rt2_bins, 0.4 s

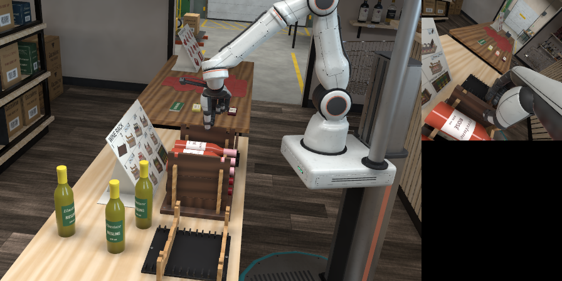R 458 -206 242, -1 -2 -100, -28 -96 2, 22, tips 21 44 177, 33 88 178, 8 88 178, -14 58 90, -31 56 80. Base. Camera 796 1380 897, -20 -89 -41, -98 19 6

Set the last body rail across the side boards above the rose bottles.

0 135 160 154 126 129 151 217 128 130 128 129 127 128 128 128 128 128 127 129 127 128 129 128 128 128
